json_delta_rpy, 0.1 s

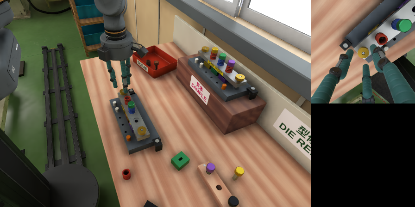R 452 7 106, 0 1 -100, 3 -100 -1, 45. Base. Camera 336 -571 580, 28 65 -70, 92 -39 1

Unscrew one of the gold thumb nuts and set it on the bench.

{"arm": {"position": {"x": 0.0, "y": 0.3, "z": -3.3}, "rotation": {"roll": -0.3, "pitch": -0.2, "yaw": -0.3}}}
